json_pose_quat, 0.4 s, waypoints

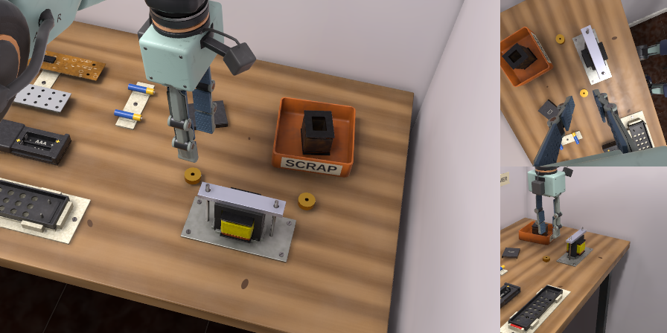R 581 -40 113, 0 -9 -100, -100 -6 1, 44. Camera 117 -292 727, 57 21 -79, 41 -91 6
{"arm": {"position": [0.581, -0.040, 0.113], "rotation": [0.032, 0.726, -0.686, 0.028], "gripper": 0.044}}

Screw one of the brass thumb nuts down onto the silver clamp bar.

{"arm": {"position": [0.584, -0.031, 0.062], "rotation": [0.002, 0.711, -0.703, -0.005]}}
